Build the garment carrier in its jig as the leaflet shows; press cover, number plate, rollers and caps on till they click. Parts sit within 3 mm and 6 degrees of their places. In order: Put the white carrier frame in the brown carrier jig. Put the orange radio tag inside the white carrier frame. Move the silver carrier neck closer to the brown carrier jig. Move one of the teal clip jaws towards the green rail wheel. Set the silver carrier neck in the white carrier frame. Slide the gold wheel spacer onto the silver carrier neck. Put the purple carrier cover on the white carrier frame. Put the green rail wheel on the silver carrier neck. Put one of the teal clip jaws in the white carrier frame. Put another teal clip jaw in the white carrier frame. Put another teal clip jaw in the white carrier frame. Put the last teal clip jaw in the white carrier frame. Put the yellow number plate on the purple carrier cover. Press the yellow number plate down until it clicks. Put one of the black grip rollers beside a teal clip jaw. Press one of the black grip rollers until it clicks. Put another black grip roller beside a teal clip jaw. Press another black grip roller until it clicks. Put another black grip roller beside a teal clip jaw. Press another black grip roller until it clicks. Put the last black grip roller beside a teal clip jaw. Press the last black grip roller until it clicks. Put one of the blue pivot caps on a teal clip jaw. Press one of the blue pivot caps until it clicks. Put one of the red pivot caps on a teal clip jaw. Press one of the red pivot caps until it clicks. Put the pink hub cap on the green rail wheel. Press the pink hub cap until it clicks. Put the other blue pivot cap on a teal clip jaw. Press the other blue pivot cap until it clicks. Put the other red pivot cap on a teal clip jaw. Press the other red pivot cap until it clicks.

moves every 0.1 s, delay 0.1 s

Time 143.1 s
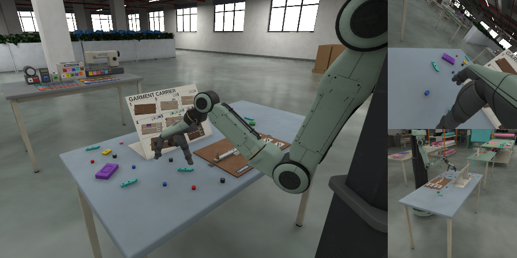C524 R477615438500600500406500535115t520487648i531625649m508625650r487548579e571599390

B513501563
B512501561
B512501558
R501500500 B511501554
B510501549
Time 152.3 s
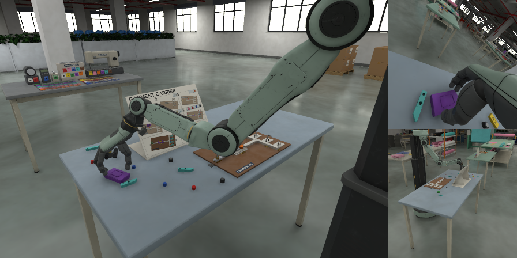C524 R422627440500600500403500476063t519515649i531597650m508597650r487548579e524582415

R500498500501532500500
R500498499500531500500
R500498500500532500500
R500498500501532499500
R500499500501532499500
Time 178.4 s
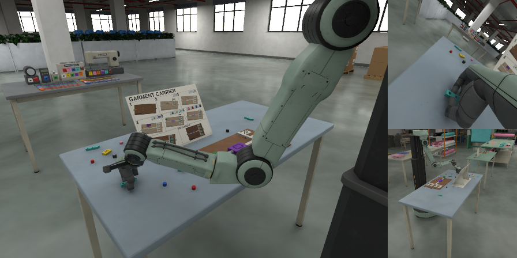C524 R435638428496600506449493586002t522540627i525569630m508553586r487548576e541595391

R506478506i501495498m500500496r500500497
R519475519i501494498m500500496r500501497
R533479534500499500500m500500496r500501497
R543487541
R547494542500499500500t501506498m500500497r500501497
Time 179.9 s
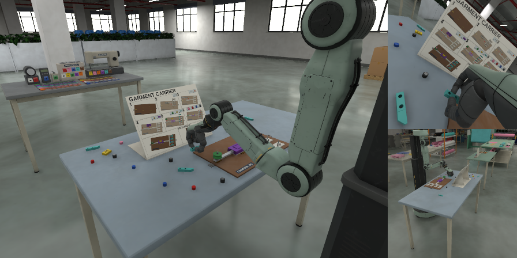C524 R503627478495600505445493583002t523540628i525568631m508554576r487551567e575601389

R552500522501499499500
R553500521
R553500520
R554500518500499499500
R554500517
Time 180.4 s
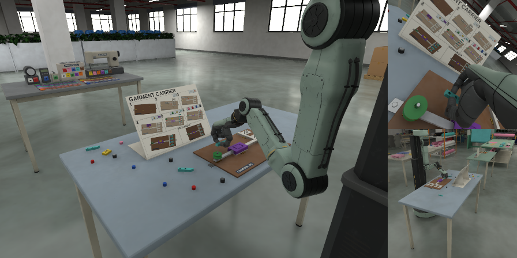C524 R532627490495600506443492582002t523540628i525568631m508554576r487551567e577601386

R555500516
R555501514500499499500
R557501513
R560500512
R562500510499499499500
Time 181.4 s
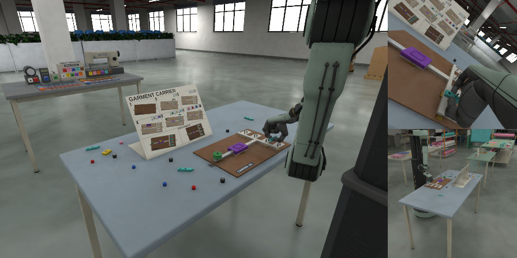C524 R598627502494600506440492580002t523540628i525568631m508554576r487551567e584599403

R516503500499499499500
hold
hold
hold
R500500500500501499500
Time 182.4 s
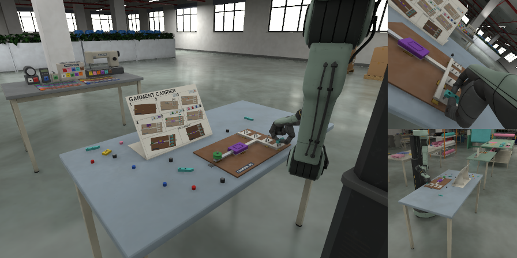C524 R604630502497600507441492580002t523540628i525568631m508554576r487551567e587599405

R500506500
R500506500
R500505500
R500505500
R500506500
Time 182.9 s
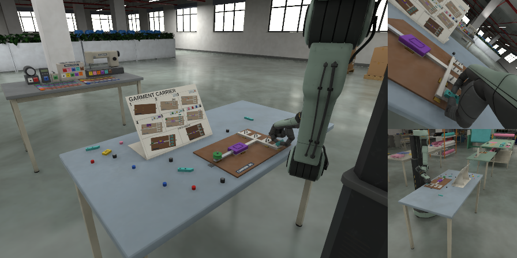C524 R604633502497600508441492580002t523540628i525568631m508554576r487551567e586599404

R500505500
R500504500
hold
Rt502505499i501494497r500501500
R499501500
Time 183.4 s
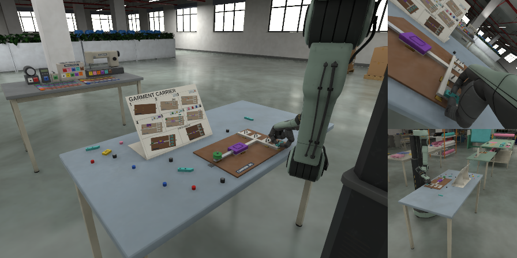C524 R604635502497600508441492580002t523540628i525568631m508554576r487551567e586599404

hold
R500501500t501504499i501496498
Rt500502499i500498499
R500500500t500499500i500501500
hold
Rt500499500i500501500
Rt500499500i500501500
Rt500497500i499503500
Rt500493501i499508499m500499503r500498503
R500498500t500495500m500499508r500499506
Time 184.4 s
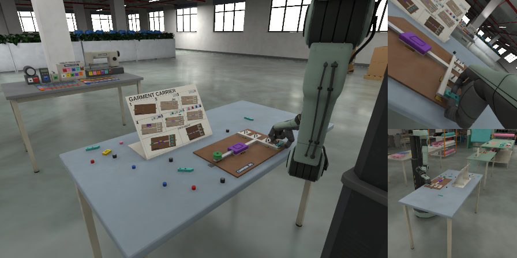C524 R604635502497600508441492580005t523537629i525570631m508554576r487552567e586599404

R499488500t499499500m500498509r500499506
R495476499500501500500t499502499m500499508r500499507
R475475497500505500500t500503500m500500506r500499506
R453481494499508500500t500502500m500501504r500498505
R442489490500510501500m500501503r500499503
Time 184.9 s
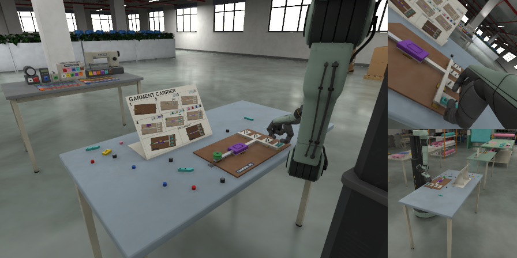C524 R599627501497600508444492582011t522534628i524578630m508552587r487550576e584599402

R442495489500510501500
R447499488500509501500r500500501
R452500488500509501500i500499500
R454501487500508501500
R456500486500507501500
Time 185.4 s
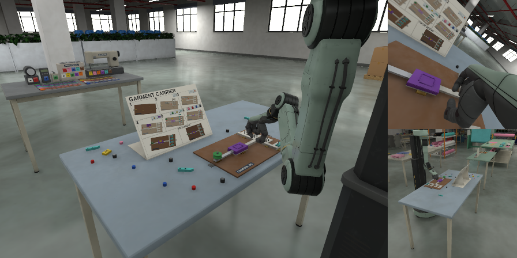C524 R569624495499600507460493591010t522536629i524578630m508553589r487548580e576601386

R458500486500507501500
R460500486500507501500
R461501485500507501500
R462500485500507501500
R463500484500507501500
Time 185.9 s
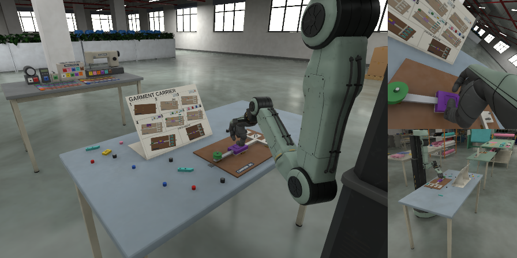C524 R546624487500600507474493596010t522536629i524577630m508553589r487549580e579600378

R463500483500507501500
R462500482500507501500
R462500482499507501500
R463501480499507501500
R463501479499507500500
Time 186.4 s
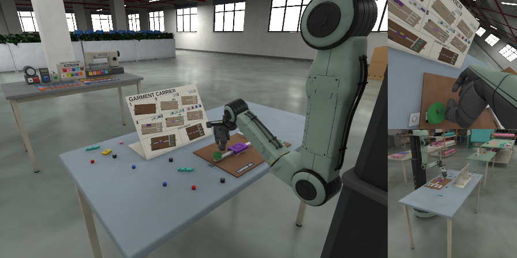C524 R525624478500600508488492599010t522536629i524577630m508553589r487549580e582600380

R462500478499507500500
R460500475499508501500
R459500473499509501500
R457504470499509501500
R455509467499510501500
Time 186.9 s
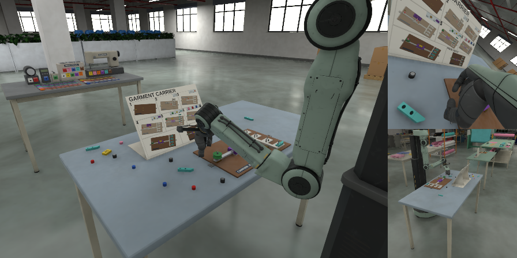C524 R504624464501600508503492600010t522536629i524577630m508553589r487549580e575601388

R464516472499508500500
R478522483499505500500
R490518492
R497508498
hold
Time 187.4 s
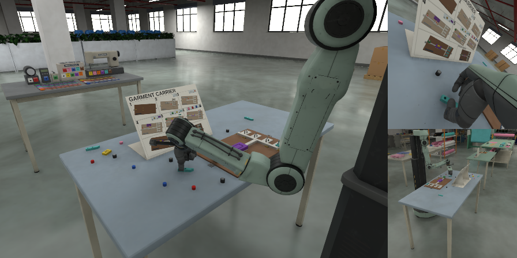C524 R487633452502600508516492598010t522536629i524577630m508553589r487549580e565600391

hold
R501500500
R502503500
R502506500
R501509500
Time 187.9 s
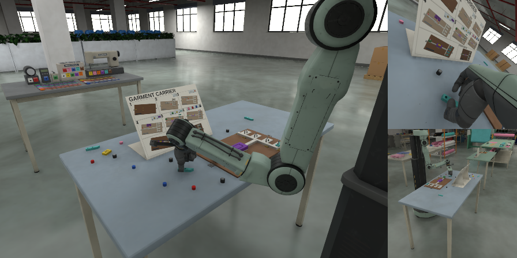C524 R488634452501600507516493599010t522536629i524577630m508553589r487549580e566600391

R500510500
R500509500
R501506499
hold
R500501500
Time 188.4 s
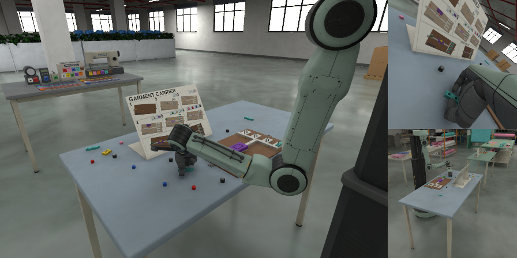C524 R488638452501600507516493599010t522536629i524577630m508553589r487549580e567600390

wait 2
Rt500501500i500499500
Rt500504500i500496500
hold
Ri500496500
Rt500502500i500496500
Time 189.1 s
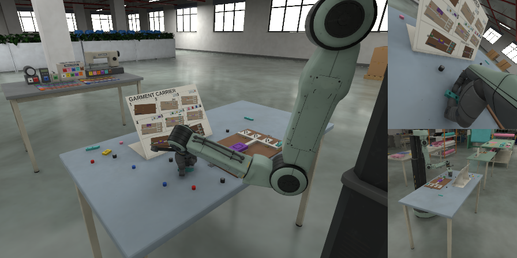C524 R488638452501600507516493599005t522539629i524574630m508553589r487549580e567600390

Ri501496500
Rt500502500i501496500
Rt500499499i500499499
Rt500502498i500498498m500500498r500500498
Rt500504497i500496497m500500496r500500496
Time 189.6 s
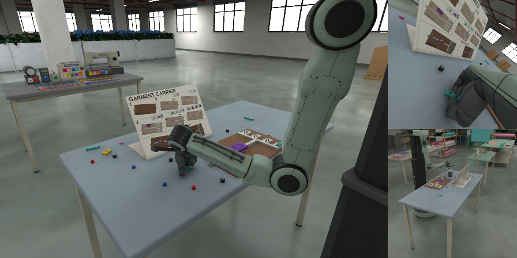C524 R488638452501600507516493599002t522540629i525570631m508553589r487549580e567600390

R500498500t501505498i501496498
R501487502t501505499i501496499m500500496r500500496
R505475505500499500500t501505499m500500496r500500497
R517470517500495500500i501495499m500500496r500500497
R530472529500492500500m500500496r500501497
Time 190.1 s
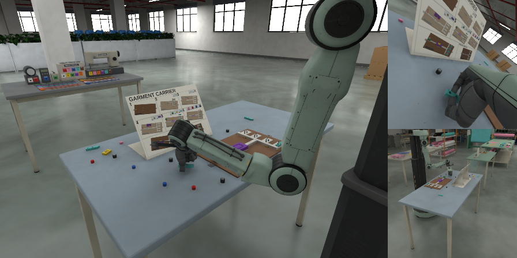C524 R489633453501600507515493599001t523541628i525570630m508553584r487549574e567600391

R537482534500491500500t500505498m500500496r500501497
R539492534500490500500
R538497533501490500500t501506498m500500497r500501497
R537499530501491500500
R537501528501492500500i500494497m500501498r500501498
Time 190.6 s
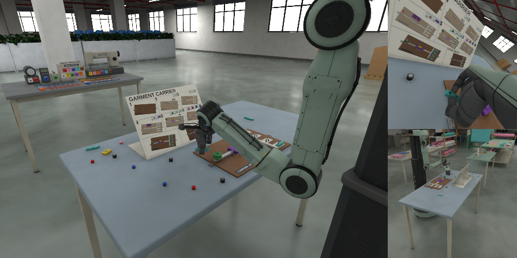C524 R508624470499600506497494600001t522541628i525569631m508553578r487550570e576601387

R537501527501492500500m500501498r500501498
R536501526501492499500
R536500525501492499500
R537500524501492500500
R538500523501492500500
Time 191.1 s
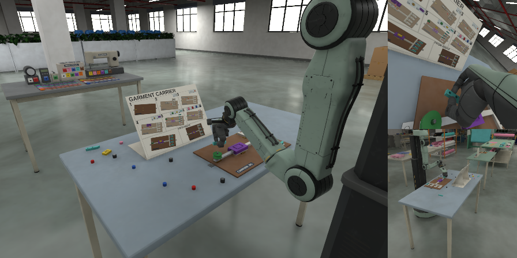C524 R528624485499600506481494598001t522541628i524569631m508554576r487551567e579601383

R539500522500492500500
R540500522500492499500
R541501522501492499500
R543500522501492500500
R547500521500491500500
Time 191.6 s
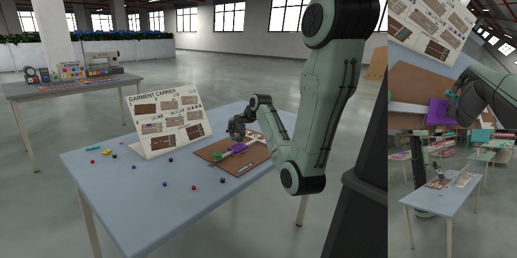C524 R550624498497600506465493593001t522541628i524569631m508554576r487551567e576601388

R551500522500490499500
R554500522500490499500
R556501520500490499500
R556503518500490499500
R544508513500492499500
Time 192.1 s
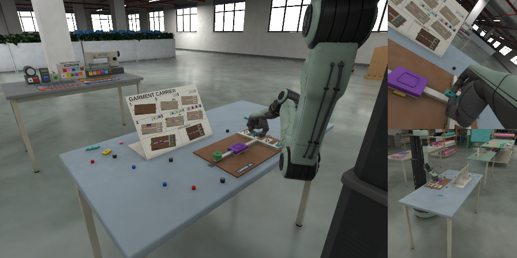C524 R579624510496600506448493585001t522541628i524569631m508554576r487551567e581599405

R529512508500494499500
R514509504
R504503501
hold
hold
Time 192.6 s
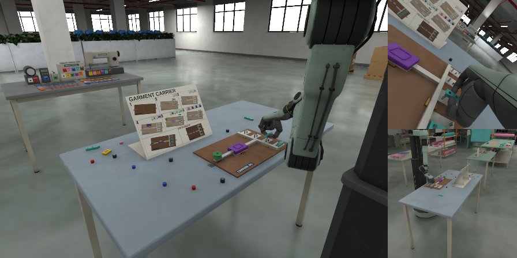C524 R594628514496600505440493580001t522541628i524569631m508554576r487551567e587597413

R499500500500500500500
R499502500500499500500
R499504499501498499500
R500505499
R500505499
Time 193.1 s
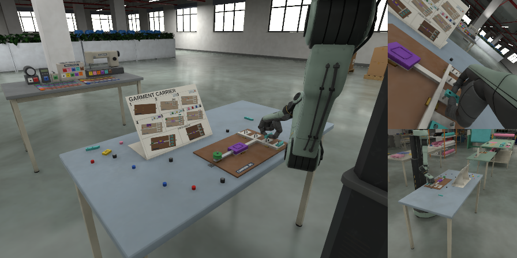C524 R593629514496600506439493579001t522541628i524569631m508554576r487551567e587597413

R500505500
R500505500
R500505500
R500505500
R500506500
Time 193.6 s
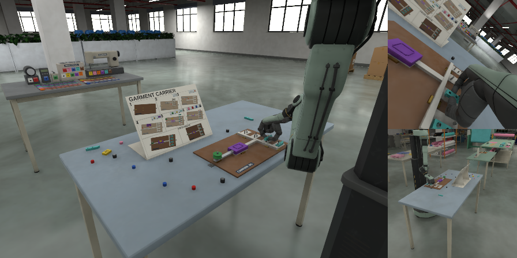C524 R593632514496600506439493579001t522541628i524569630m508554576r487551567e587597412

R500506500
R500505500
R500504499
R500503499
hold
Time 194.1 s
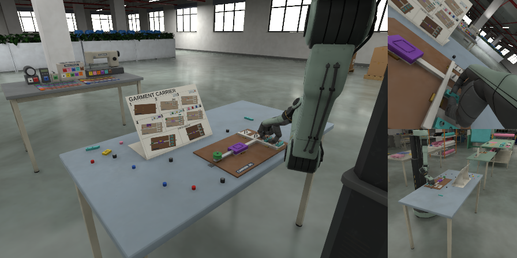C524 R593635514496600506439493579001t522541628i524569630m508554576r487551567e586598411

hold
R500501500t501503499i501496498
R500500500t500501500i500499500
Rt500499500i500501500
hold
Rt500499500i500501500
Rt500499500i500501500
Rt500495500i499504500
R500498500t500494501i499507500m500499506r500498505
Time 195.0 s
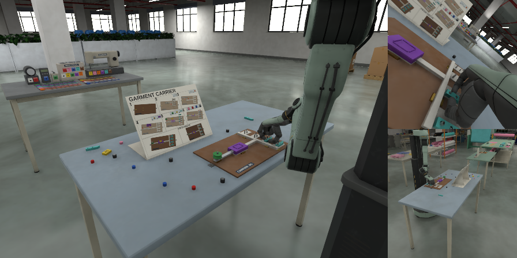C524 R593635514497600506439493579004t522539629i524571631m508554576r487551567e586598411

R501488501500501500500t500495500i499505500m500498509r500499506
R505478503500504500500t500499500m500499510r500499506
R520481509500516500500t500501500m500500507r500499507
R536489517500528500500m500501505r500499506
R544495521500534500500t500501500r500499505
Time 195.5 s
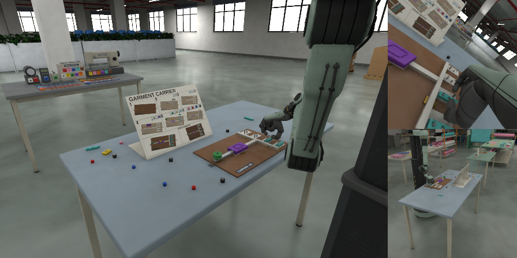C524 R598629516497600506448493585011t522535629i523577631m508552586r487549574e587597412

R546497521500535500500m500500502
R545498521500535500500
R544497521500536499500
R544496521500536499500
R545497522501535499500
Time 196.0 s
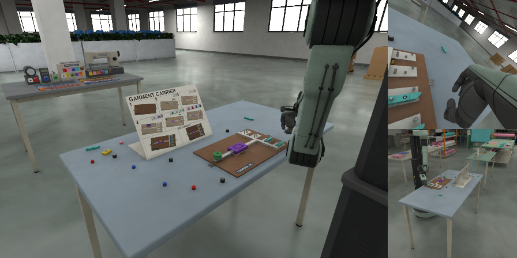C524 R622626527500600506512494599010t522535629i523577631m508552589r487548579e590595418

R545499522501535499500
R545500521500536498500
R545500521500536498500
R543500521500534499500
R535501517500528499500
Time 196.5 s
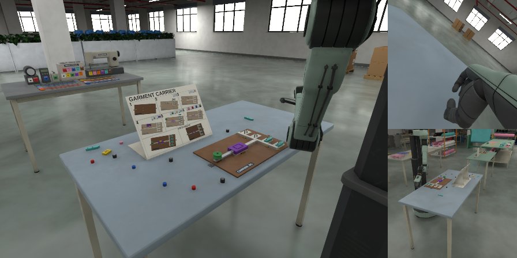C524 R647626539504600504571494570010t522536629i523577631m508552589r487548579e595588434

R525501512500520498500
R513500506500510498500
R504499502500503499500
hold
hold
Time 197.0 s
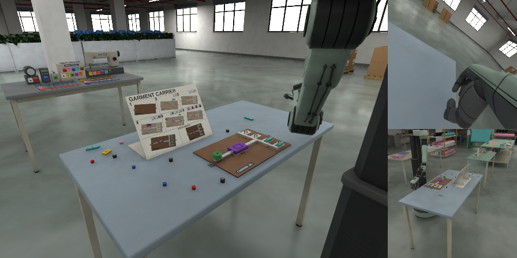C524 R659626545506600503589494544010t522536629i523577631m508552589r487548579e599579446

hold
hold
B503500501
B510500505
R499500500 B521500510
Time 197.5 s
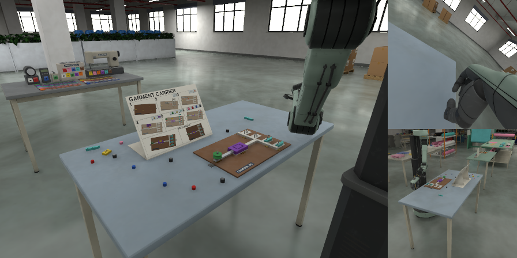C524 R659626545506600503589493544010t522536629i523577631m508552589r487548579e599580446

B532500515
B542501519
B549501523
R498500501 B554501523
B556501524
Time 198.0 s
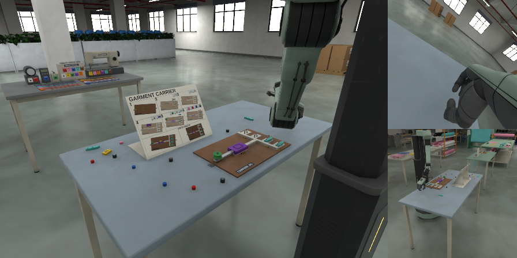C524 R637626565506600503586493550010t522536629i523577631m508552589r487548579e584580462

B556501525
B553501524
B549501522
B542501519
R502499498 B534501515
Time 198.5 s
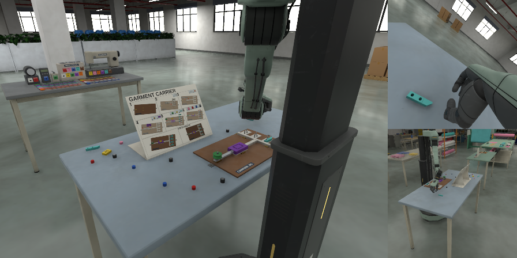C524 R602626593506600504581493558010t522536629i523577631m508552589r487548579e558580486

B523501510
B512500505
hold
hold
hold
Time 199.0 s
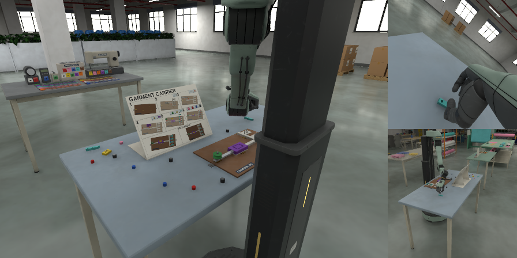C524 R588626603506600504579493560010t522536629i523577631m508552589r487548579e548580494

R499500501
hold
hold
hold
hold
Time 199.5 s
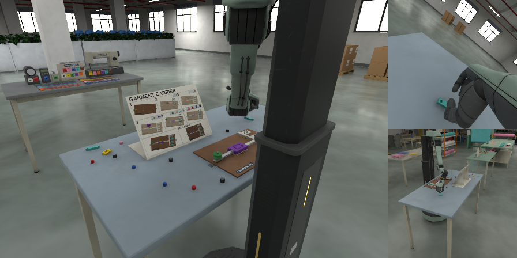C524 R588626603505600504579493560010t522536629i523577631m508552589r487548579e548580494

R499507499
R499515498500501500500
R499523498
R500525499
R500520500
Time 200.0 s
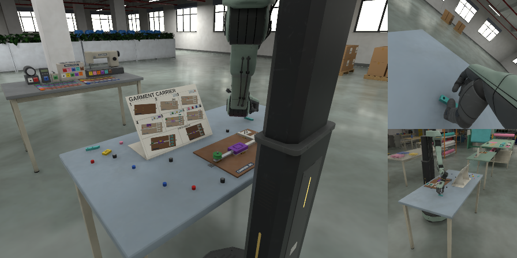C524 R588632602505600504580493560010t522536629i523577631m508552589r487548579e548580494

R500511500
R500504500
hold
hold
Rt500501500i500498500
Rt500504500i501495500
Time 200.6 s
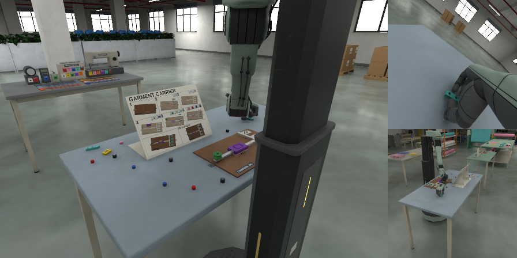C524 R588638602505600504580493560010t522536629i523577631m508552589r487548579e548580494

hold
Rt500504500i501495500
Ri500495500
Ri500495500
Rt500497499i500499499
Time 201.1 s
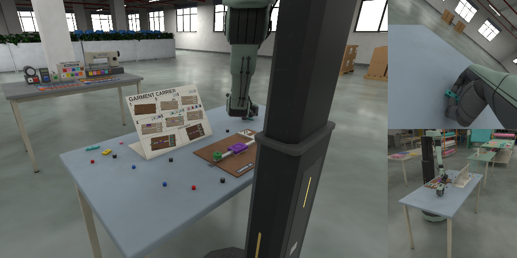C524 R588638602505600504580493560002t522540629i524570631m508552589r487548579e548580494

Rt500500498i500498498m500500499r500500499
Rt501503497i501497497m500500496r500500496
Rt501505498i501496498
R500498499m500500496r500500496
R499487497501498500500t500505499i500496499m500500496r500500497
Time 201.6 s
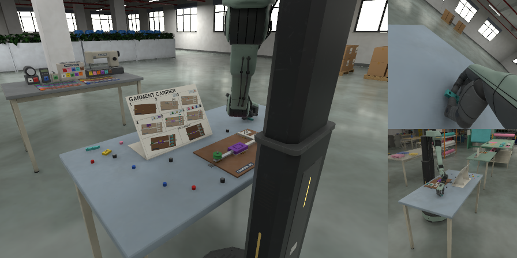C524 R588638602505600504580493560002t523540627i525569629m508552586r487548576e548580494

R498478492500495500500i500495499m500500496r500500497
R495480482500488500500m500500496r500501497
R493486473500481500500t501505499i501494498m500500496r500501497
R492488469500478500500t501506498m500500496r500501497
R491491466500476500500
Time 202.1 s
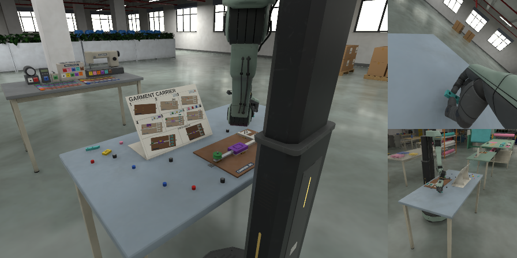C524 R586629593505600506565492576001t522540628i524568631m508553579r487549571e548587483

R489496462499473500500m500501497r500501497
R489499459499470501500
R489500458499469501500
R489501457500469501500r500501499
R488501456500469501500
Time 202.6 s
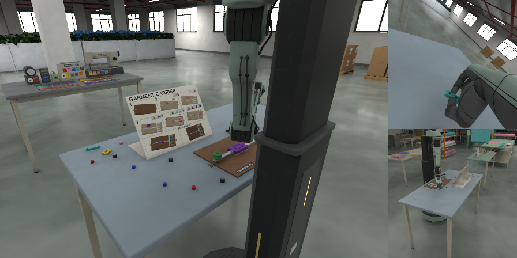C524 R580627572502600507517493598002t522540628i524568631m508554576r487551568e548596462

R488501456499468501500
R488501454499467501500
R487501451499465501500
R488502456499468501500
R492504468499476501500
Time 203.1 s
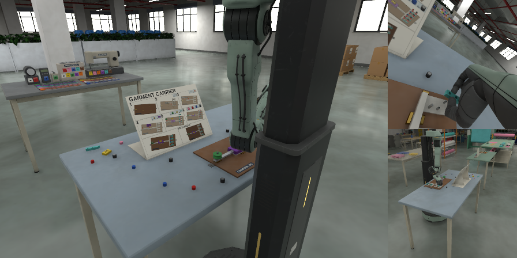C524 R573627546498600508456492589002t522540628i524568631m508554576r487551567e547599449

R495504481498485501500
hold
R500501499
hold
hold
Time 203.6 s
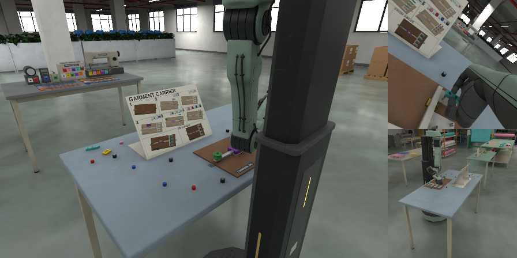C524 R571628539496600506440493580002t522540628i524568631m508554576r487551567e548599448

hold
hold
R500501500
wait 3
R500501500501500499500
R500504501502499498500
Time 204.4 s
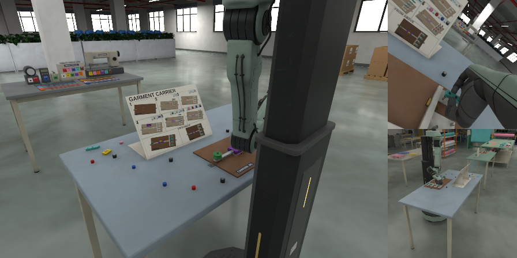C524 R571628539495600505440493580002t522540628i524568631m508554576r487551567e548599448

R500505501
R500505500
R500505500
R500506500
R500505500
